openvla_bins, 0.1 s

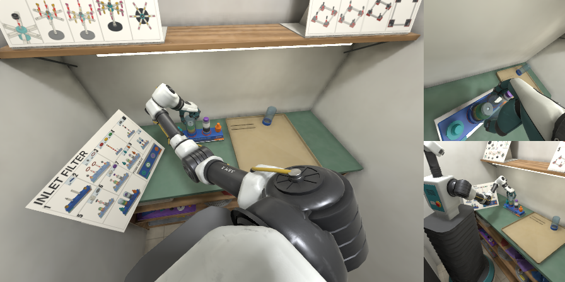R -118 -116 760, -1 64 77, 76 -49 42, 51, tips 13 13 124, 24 78 125, 6 79 125, -10 42 56, -22 41 51. Base. Head -38 50. Camera 669, 1 -63 -77

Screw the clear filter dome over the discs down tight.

128 128 128 128 141 143 96 128 128 128 128 128 128 128 128 128 128 128 128 128 128 128 128 128 128 128 128
